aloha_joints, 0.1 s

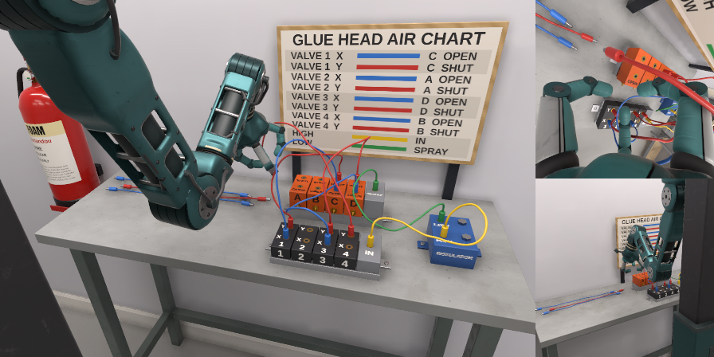R joints 4 17 113 23 -113 89, 516 -35 148, 34 -34 -88, -1 -93 36, 38, tips 0 -28 136, 24 14 137, -23 14 136. Torso joints 766. Base. Camera -189 -326 534, 80 35 -48, 37 -93 -5
[0.065, 0.297, 1.971, 0.401, -1.969, 1.547, 0.26, 0.000, -0.028, 0.136, 0.024, 0.014, 0.137, -0.023, 0.014, 0.136, 0.766, 0.000, 0.000, 0.000]

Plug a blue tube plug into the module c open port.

[0.065, 0.297, 1.971, 0.400, -1.969, 1.546, 0.26, 0.000, -0.028, 0.136, 0.024, 0.014, 0.137, -0.023, 0.014, 0.136, 0.766, 0.000, 0.000, 0.001]
